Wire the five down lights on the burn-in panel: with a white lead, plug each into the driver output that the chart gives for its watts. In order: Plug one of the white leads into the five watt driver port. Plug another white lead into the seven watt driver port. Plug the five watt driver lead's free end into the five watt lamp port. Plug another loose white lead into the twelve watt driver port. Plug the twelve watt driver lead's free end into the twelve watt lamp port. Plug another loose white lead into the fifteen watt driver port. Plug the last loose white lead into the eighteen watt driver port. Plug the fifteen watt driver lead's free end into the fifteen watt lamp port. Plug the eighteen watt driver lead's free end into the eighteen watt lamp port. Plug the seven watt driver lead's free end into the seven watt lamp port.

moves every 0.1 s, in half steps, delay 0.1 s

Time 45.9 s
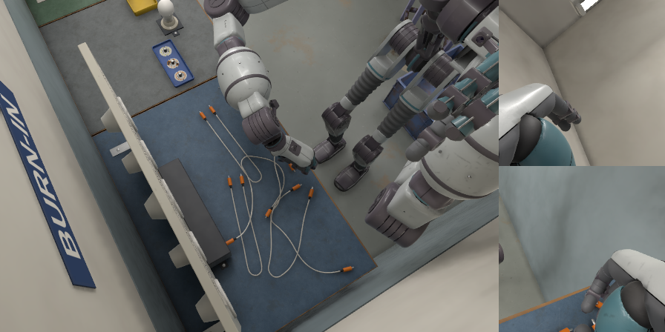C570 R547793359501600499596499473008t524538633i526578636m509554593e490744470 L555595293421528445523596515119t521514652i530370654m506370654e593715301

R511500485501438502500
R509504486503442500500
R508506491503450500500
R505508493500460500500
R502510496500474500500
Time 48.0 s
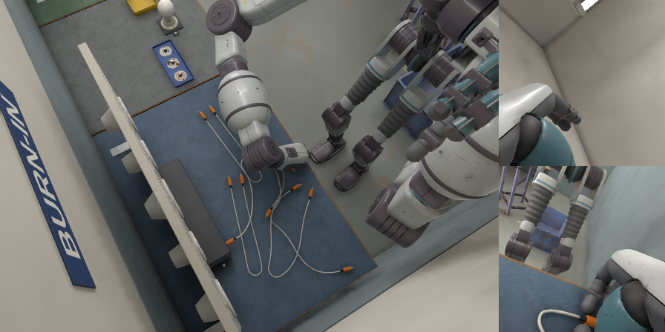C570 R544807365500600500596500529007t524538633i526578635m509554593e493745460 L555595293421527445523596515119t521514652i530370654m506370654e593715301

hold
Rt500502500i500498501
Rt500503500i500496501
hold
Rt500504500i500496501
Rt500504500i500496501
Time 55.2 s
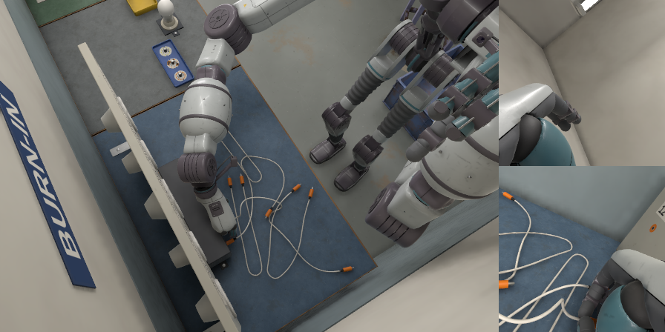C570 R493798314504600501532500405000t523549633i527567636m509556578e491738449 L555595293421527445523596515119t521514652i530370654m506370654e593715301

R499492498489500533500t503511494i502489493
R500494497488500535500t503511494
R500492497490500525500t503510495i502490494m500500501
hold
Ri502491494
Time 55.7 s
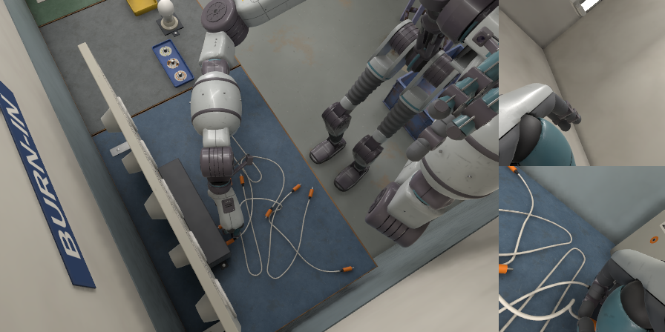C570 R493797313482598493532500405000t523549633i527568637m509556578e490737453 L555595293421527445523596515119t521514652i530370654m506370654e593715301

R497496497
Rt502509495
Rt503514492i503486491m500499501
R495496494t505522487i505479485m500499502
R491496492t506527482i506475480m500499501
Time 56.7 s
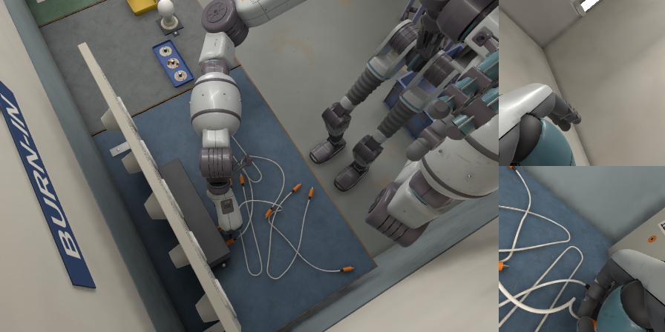C570 R492797312482598494532500405000t524549633i528567636m509555579e490737452 L555595293421527445523596515119t521514652i530370654m506370654e593715301

hold
hold
R496496498
R503498503i505475481
R505498503t504520488i504482487m500500503
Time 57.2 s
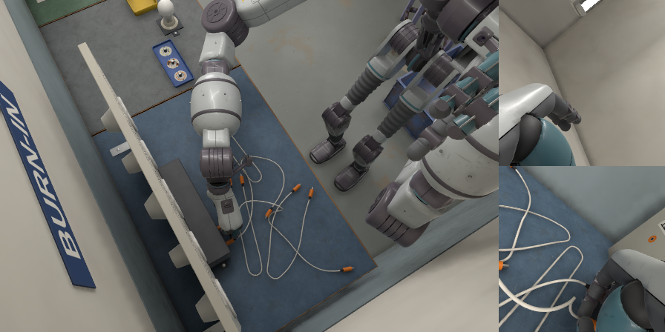C570 R492798312482598493532499405000t523549633i528567636m509555579e490737453 L554595293421528445523596515119t521514652i530370654m506370654e593715301

R504496502t502504496i501497495m500499508
Rt501493500i499508499m500499511
Rt501491500i499509499m499500508
Rt501490502i498509500m499500506
Rt500495501i499504500
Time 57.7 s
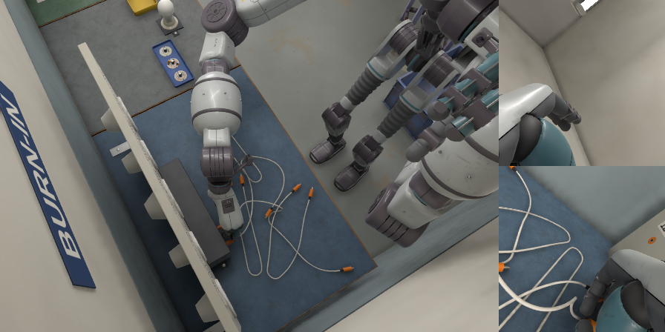C570 R492797312482598493532499405004t524541633i526576635m508554591e490737453 L555595293421527445523596515119t521514652i530370654m506370654e593715301

Rt500499500i500501500m500500502
Rt500501500i500499500
R503494500t500499500i500501500
R508484503502498499500i500501500
R521470508503494497500
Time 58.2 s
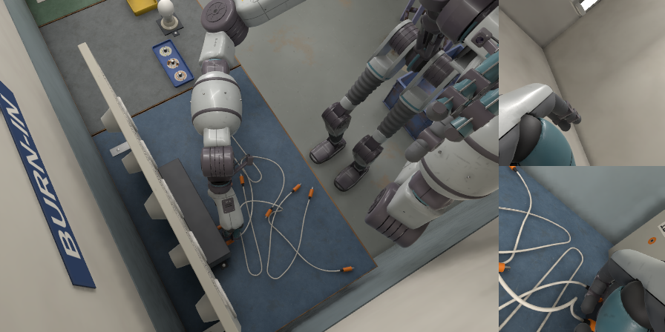C570 R493796313482598493533499405007t524539633i526578635m508554593e490737453 L555595293421527445523596515119t521514652i530370654m506370654e593715301

R537460512503486495500
R558464515503474492500e490482501
R575476516507464486500
R584492517510460484500
R581504514511460485500
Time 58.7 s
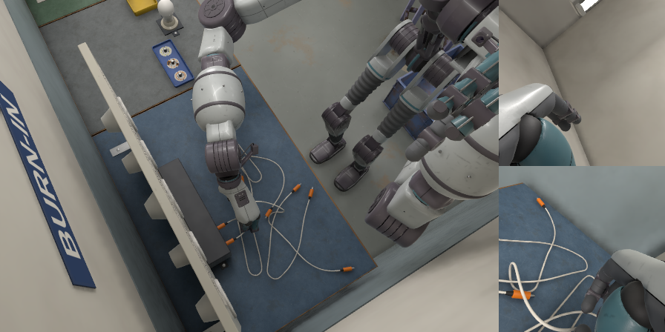C570 R511789318493600495557500418007t524539633i526578635m508554593e488734452 L555595293421527445523596515119t521514652i530370654m506370654e593715301

R569514509509464486500
R552522508509472489500
R534524505506480492500
R517524504505490496500
R506516500503496497500
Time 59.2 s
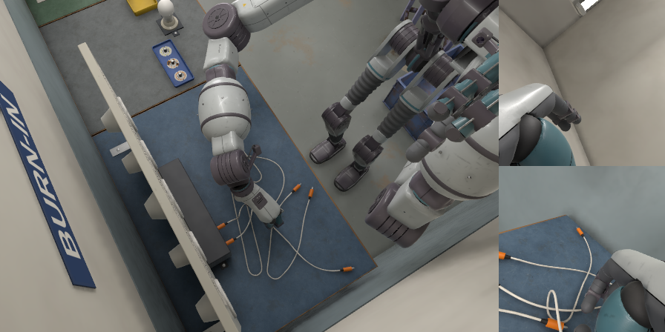C570 R521794319500600500571500430007t524539633i526578635m508554593e492738447 L555595293421528445523596515119t521514652i530370654m506370654e592715301

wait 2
R500500500
hold
R501496502
R501488502
R506478510e491486511
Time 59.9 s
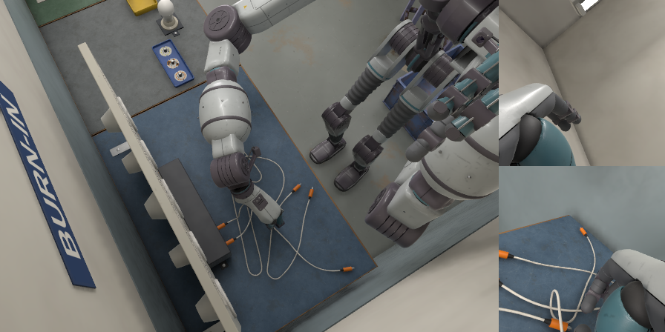C570 R522794319501600500572500430007t524539633i526578635m508554593e492738446 L555595293421527445523596515119t521514652i530370654m506370654e592715301

R518474527500498500500e487486525
R524486537e489494533
R523512536500498500500
R514524522
R505524509
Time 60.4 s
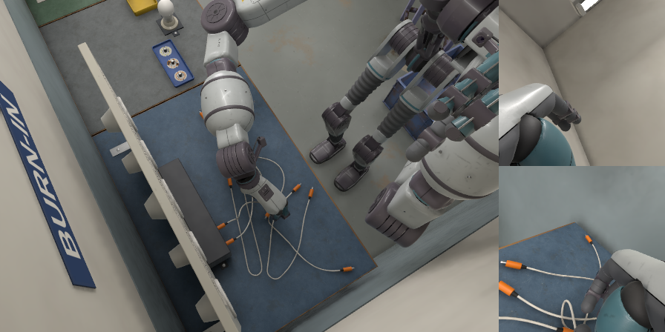C570 R526792326500600500573500431007t524539633i526578635m508554593e490737453 L555595293421527445523596515119t521514652i530370654m506370654e593715301

R501514502500500500500
hold
hold
hold
R504508505
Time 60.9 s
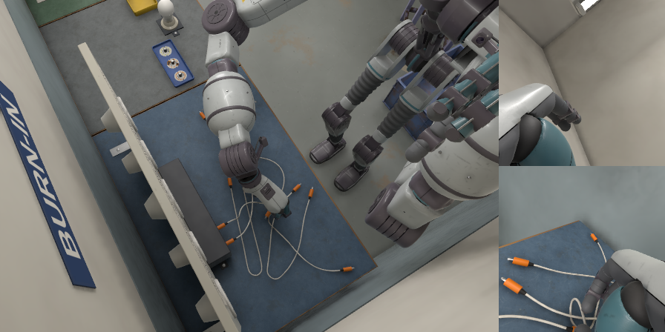C570 R527795327500600500573500431007t524539633i526578635m508554593e490738453 L555595293421527445523596515119t521514652i530370654m506370654e593715301

R509518508
R512534511
R512544511
R508546509
R504540505
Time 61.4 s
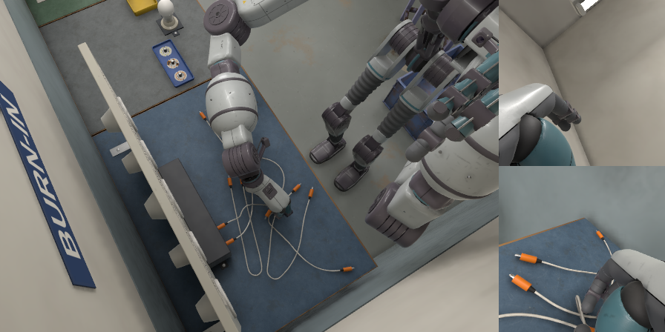C570 R529802329500600500573500431007t524539633i526578635m508554593e492743455 L555595293421527445523596515119t521514652i530370654m506370654e593715301

R500526500
R502518499
hold
Ri499502502
R498508501t500502500i499501502
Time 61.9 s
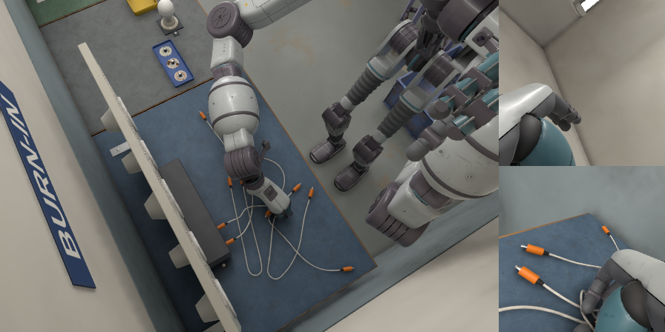C570 R529806329500600500573499431006t524539633i527576633m508554593e493744455 L555595293421527445523596515119t521514652i530370654m506370654e593715301

Rt500506500i500498502
hold
Ri500497502
Rt500503500i499502502
Rt500503500i499503501
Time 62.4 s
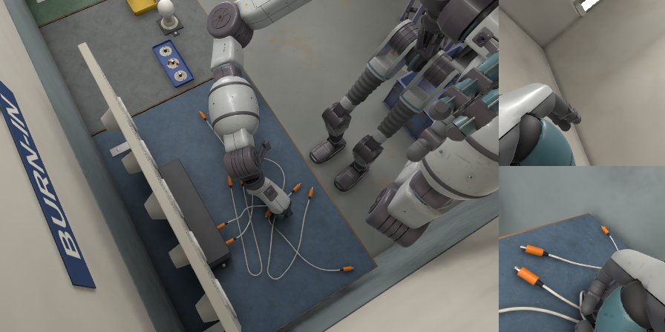C570 R530806329501600500573499431000t524545634i527574634m508554593e493744455 L555595293421527445523596515119t521514652i530370654m506370654e593715301

Rt500503500
Rt500504500
Rt500504500
Rt500504500
Rt500504500
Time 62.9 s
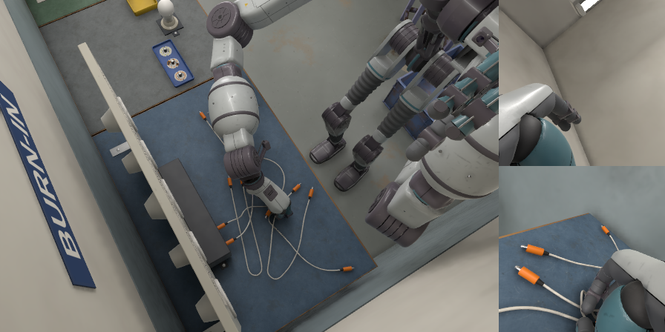C570 R530806329501600500573499431000t524549634i527576634m508554593e493744455 L555595293421527445523596515119t521514652i530370654m506370654e593715301

Rt500504500
Rt500504500
Rt501504497i500498500
Rt503513491i502488495m500500497
Rt505522484i504479489m500499496
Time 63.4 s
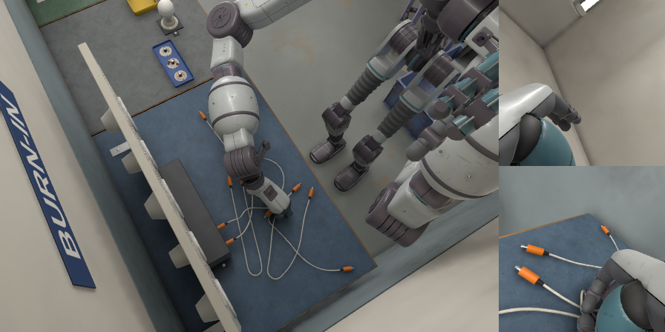C570 R530807329501600500573499431000t524554632i527574633m508554592e493744455 L555595293421527445523596515119t521514652i530370654m506370654e593715301

Rt505523483i505478488
Rt505523484m500500496
Rm500500496
Ri505478489m500500496
Ri505478488m500500496
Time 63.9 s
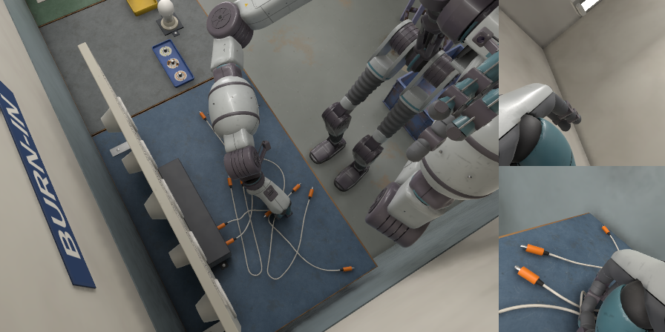C570 R530807329500600500573499431000t524556632i527573633m508554585e493744455 L555595293421527445523596515119t521514652i530370654m506370654e593715301

R497506503t505523483m500500496
R495498504i505478487m500500496
R497486505501504502500m500501497
R496468511500512500500t505524482m500501498e485480519
R497452521500520500500i505478487m500501498
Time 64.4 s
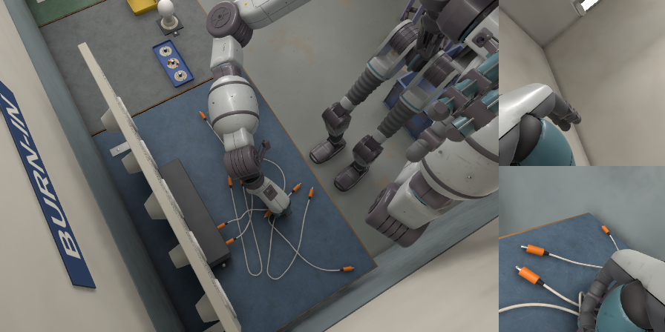C570 R529805330500600500571500430000t524555633i527572634m508555580e492743457 L555595293421527445523596515119t521514652i530370654m506370654e593715301

R493456535500532500500t505525482m500501498
R494472548500540500500
R495502549500540500500i505477486
R498526544500536500500
R503542534500526500500
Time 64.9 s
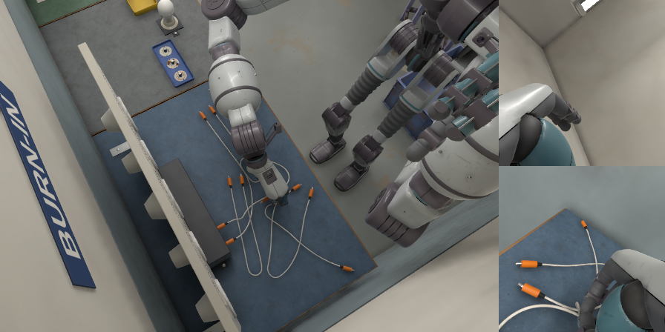C570 R528799340500600500547500412000t524556634i527572634m508556578e489742473 L555595293421527445523596515119t521514652i530370654m506370654e593715301

R507542523500516500500t506526480i505476485
R508532512500508500500
R507522508500504500500
R504512505
hold
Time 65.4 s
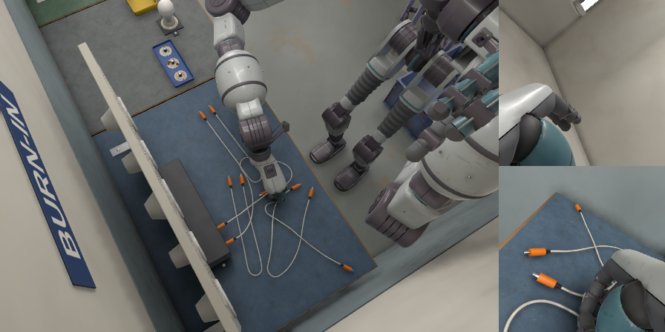C570 R529806344500600500536500407000t524555634i527572635m508556578e491746478 L555595293421527445523596515119t521514652i530370654m506370654e593715301

hold
hold
R504506502
Rt504520485i504480488m500500503
Rt501503494i501491496m500498508
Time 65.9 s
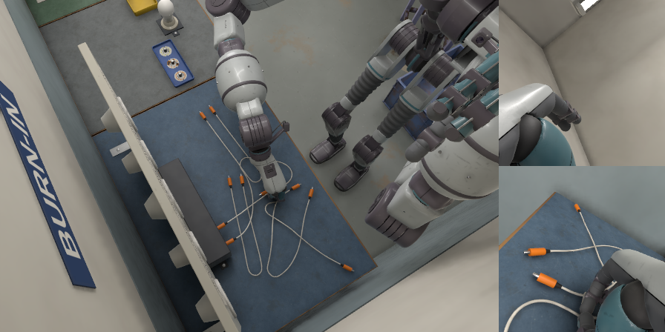C570 R529806344500600500536500407000t524555634i527572635m508556578e491746478 L555595293421527445523596515119t521514652i530370654m506370654e593715301

R503504503t500488499i499501500m500500510
Rt500486500i499504501
R503504503t500486500i499505501m500501505
Rt500493500i499505501
Rt500498500i499505502m500500503
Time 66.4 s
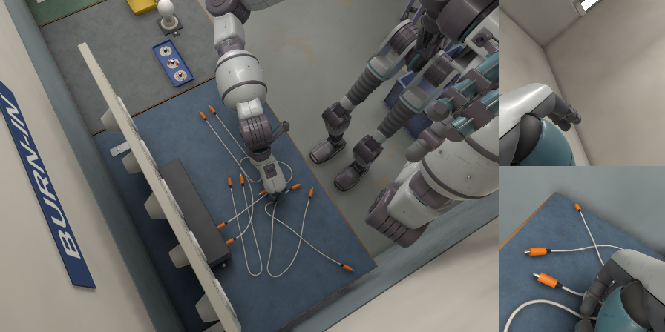C570 R529806345500600500536500407004t524540633i527574634m508555589e491746478 L555595293421527445523596515119t521514652i530370654m506370654e593715301

Rm500500502
Rt500501500
Rt500500501i499505502m500499502
R502494499t500499500i499506502
R500482497i499507502
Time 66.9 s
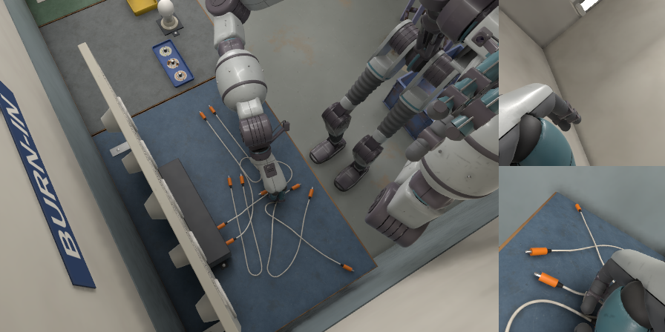C570 R529806345500600500536500407005t524540633i527576634m508554593e491746478 L555595293421527445523596515119t521514652i530370654m506370654e593715301

R488458489i499505502e485476486
R474436480i500500501e480464480
R461440473i500497499
R455462470
R467490478
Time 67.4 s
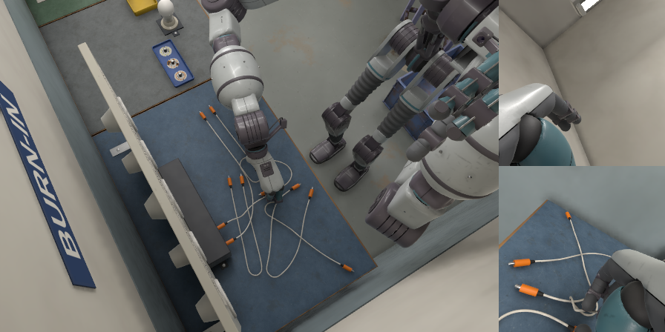C570 R523794340500600500536500407008t524539633i526580636m508554593e488739474 L555595293421527445523596515119t521514652i530370654m506370654e593715301

R484508488i500499499
R495514497i500499500
hold
hold
hold
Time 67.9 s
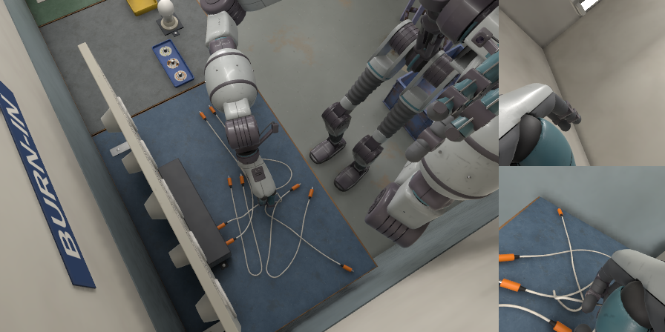C570 R520795338500600500536500407007t524539633i526578636m508554593e488739473 L555595293421527445523596515119t521514652i530370654m506370654e593715301

R507506505501502502500
R514510507501506502500
R520516511500516500500
R522518513499526498500
R519526513500528500500
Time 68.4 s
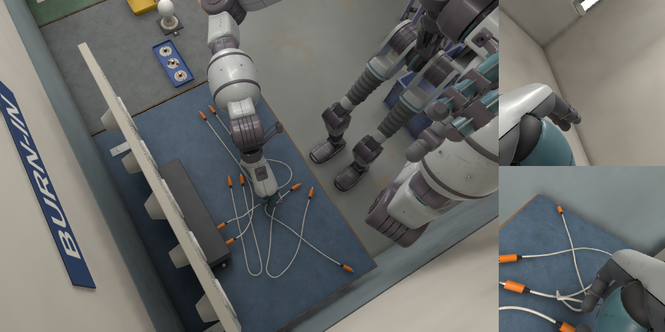C570 R523798340500600500526500403007t524539633i526578636m508554593e490742475 L555595293421527445523596515119t521514652i530370654m506370654e593715301

R516532510500524500500
R510536505500514500500
R505538503500506500500e510514505
R501530502
R501518502
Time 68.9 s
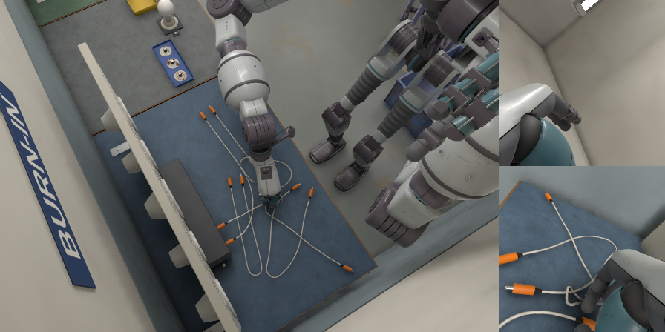C570 R525806341500600501514501401007t524539633i526578636m508554593e493748477 L555595293421527445523596515119t521514652i530370654m506370654e593715301

R501508502
R501508502
Rt500501500i500499500
Rt500504500i500496500
Ri500496501
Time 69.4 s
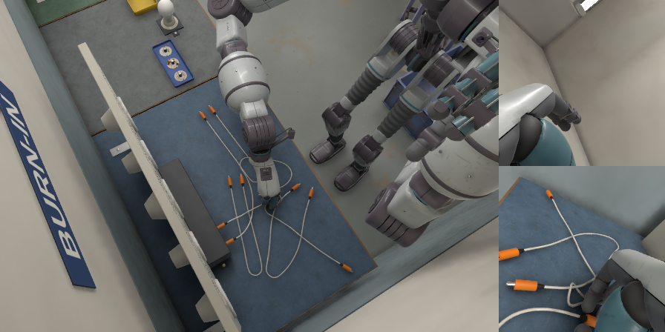C570 R525807341500600500514500401005t524541633i526577634m508554593e493748477 L555595293421527445523596515119t521514652i530370654m506370654e593715301

Rt500504500
Rt500503500i500496501
Rt500503500i500495500
Rt500503500
Rt500503500i500495500
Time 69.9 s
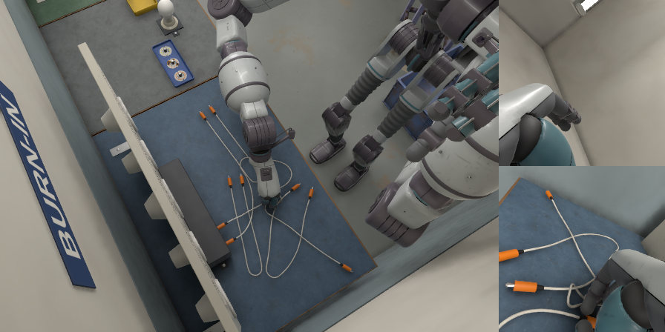C570 R526807341500600500514500401000t524545633i527574635m508554593e493748477 L555595293421527445523596515119t521514652i530370654m506370654e593715301

Rt500499500
Rt501504498i501495498m500500499
Rt502514492i503486492m500500496
Rt504524486i505478487
Rt504523486i505478486m500500496
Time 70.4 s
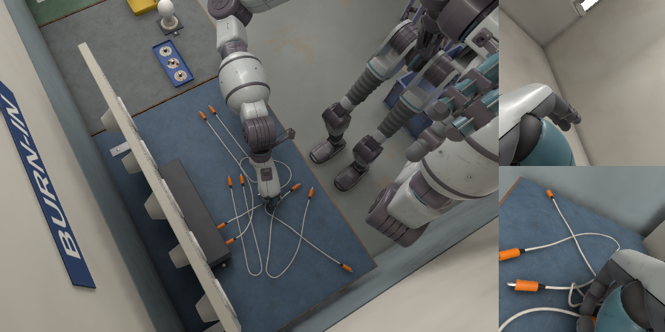C570 R526807341500600500514500401000t524551630i528569633m509554590e493748477 L555595293421527445523596515119t521514652i530370654m506370654e593715301

Rt504519489i504480488m500500496
Rt504517490i504481489m500500496
Rt503515492i503483491m500500496
Rt503513493i503485492m500500496
R500504503t502511495i502487494
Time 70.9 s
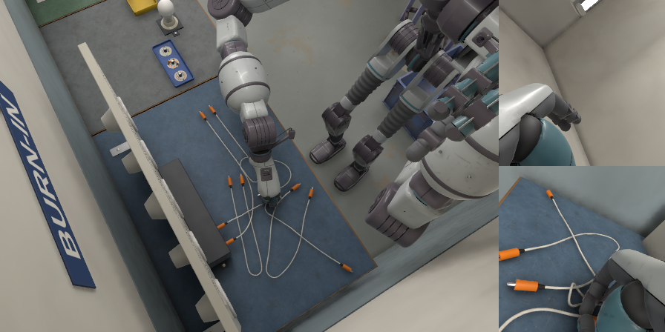C570 R526807341500600500514500401000t524551631i528569634m509554584e493748477 L555595293421527445523596515119t521514652i530370654m506370654e593715301

R500494500t501509496i501490495
R496482495t502506497i502492496m500500501
R486460481500496500500t501505498i501494497m500500502
R476444463500494500500t501502499i501496499m500500503
R464434441500492497500t501501500i500497499m500500504
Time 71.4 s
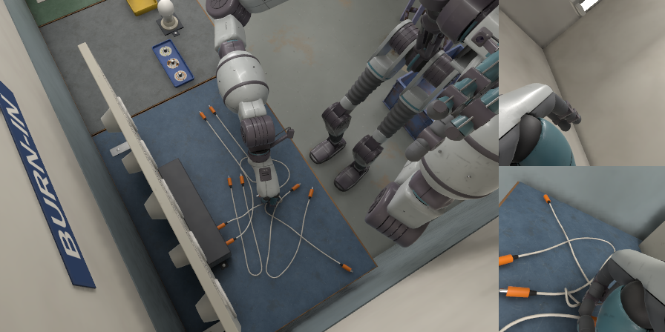C570 R523800338500600500516500401000t524550632i528569635m509554584e491745474 L555595293421527445523596515119t521514652i530370654m506370654e593715301

R455432425502492496500
R448434416500490497500t501503499e484456418
R446438414500490497500e490456416
R443442414500492497500
R442444412500492497500
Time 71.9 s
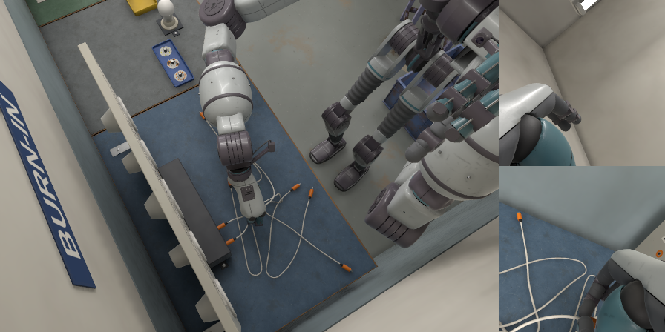C570 R508781314504600502525501403000t524549633i527569635m509554587e488734453 L555595293421527445523596515119t521514652i530370654m506370654e593715301

R445456418500492500500t501502499m500500502
R447464424500492500500
R452476439500494500500
R458486455499496498500
R469500474e508486469
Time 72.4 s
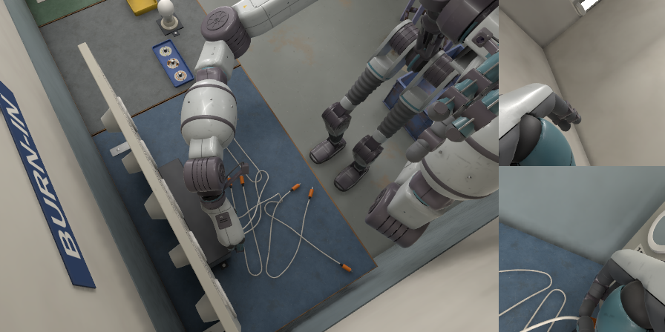C570 R497775298505600503531501405000t524549633i527569635m509554589e492728433 L555595293421528445523596516119t521514652i530370654m506370654e593715301

R478502484498500501500
R489502494
hold
hold
hold
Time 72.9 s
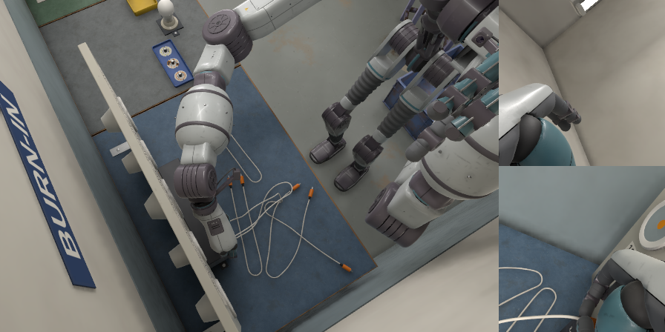C570 R494775296505600502531500405000t524549633i527569635m509554589e493726431 L555595293421527445523596515119t521514652i530370654m506370654e593715301

hold
hold
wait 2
R496500498498500504500
R492500497497500508500
R489498494496500514500
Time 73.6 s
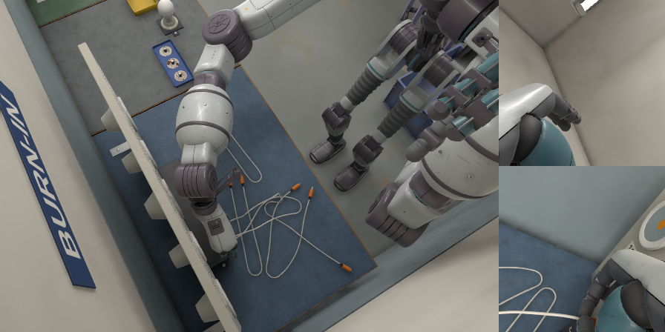C570 R493775296503600501531500405000t524549633i527569635m509554589e492726431 L555595293421527445523596515119t521514652i530370654m506370654e593715301

R486498493495500518500
R485498492493500519500
R482500492493500519500
R484500490495500518500
R485502489495500515500
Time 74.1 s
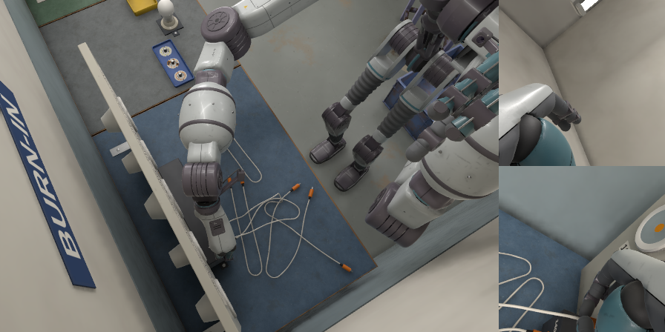C570 R488775294487599496531500405000t524549633i527569635m509554589e491725432 L555595293421527445523596515119t521514652i530370654m506370654e593715301

R489504491
R492504494
hold
hold
R500500500
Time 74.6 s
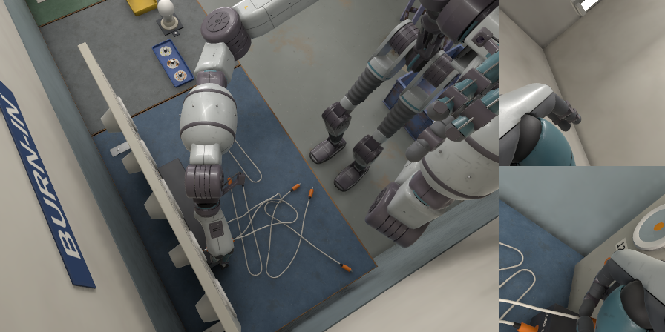C570 R486776292482598494531500405000t524549633i527569635m509554589e492725431 L555595293421527445523596515119t521514652i530370654m506370654e593715301

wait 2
R497504497
R493508492
R492510491
R493506492
R496504495498500501500
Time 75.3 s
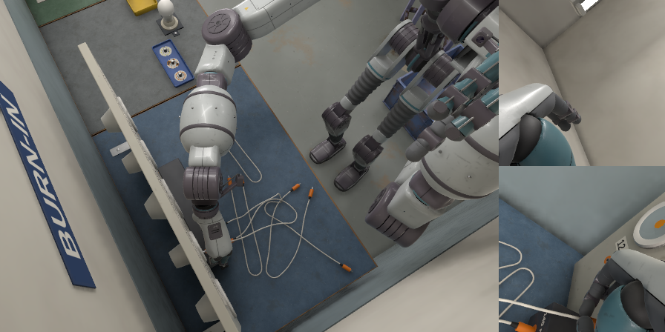C570 R485777291482598494531500405000t524549633i527569635m509554589e493725430 L555595293421528445523596515119t521514652i530370654m506370654e593715301

R496502495
R496502498
hold
hold
hold
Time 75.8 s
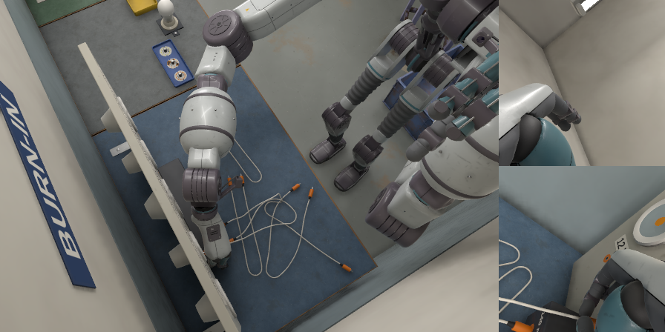C570 R484778290481598494531500405000t525549633i527569635m509554589e493725429 L555595293421527445523596515119t521514652i530370654m506370654e593715301

hold
R500496500498500501500
R498490501498500504500m500500499
R497484503498500504500
R496482501498500504500t500503499
R494482500498500504500i501496498m500500498
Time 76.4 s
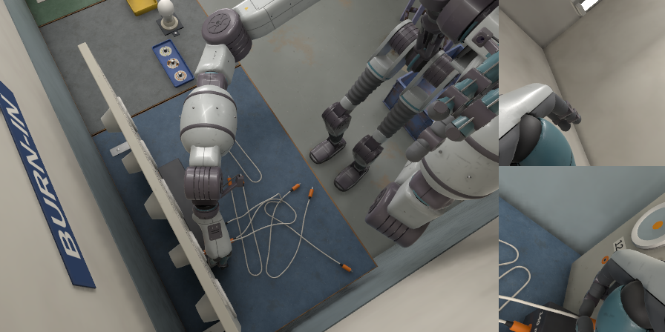C570 R484775290478597492531499405000t525549633i527570636m509554588e492725431 L555595293421527445523596515119t521514652i530370654m506370654e593715301

Rt500505498i501495497
Rm500500497
Rt500506497i501494496m500500497
Ri501493496m500500497
R496498501t500507497m500500497
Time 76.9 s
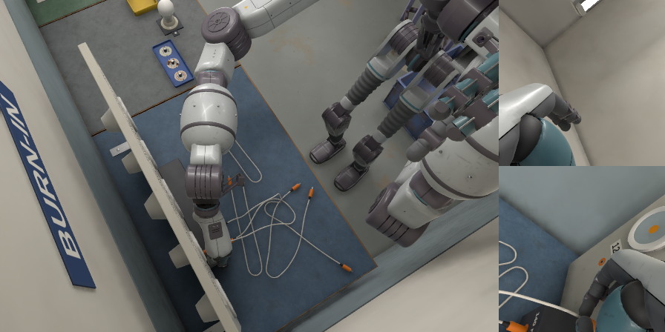C570 R484774290478597492531499405000t525549633i527570636m509554584e492724431 L555595293421527445523596515119t521514652i530370654m506370654e593715301

R493498501i501492496m500501499
R487498501t501508496m500500501
R484498500i502491495m500500502
R483498496t501509496m500500502
R482498495i502490494
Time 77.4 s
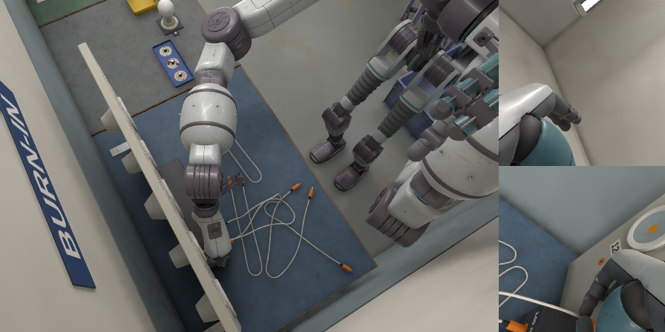C570 R483774290478597492532499405000t525549633i528569636m509555585e492724430 L555595293421527445523596515119t521514652i530370654m506370654e593715301

R479498494t501510495
R478500496
Rt501511494i502489493
hold
Rt501512494i502488493
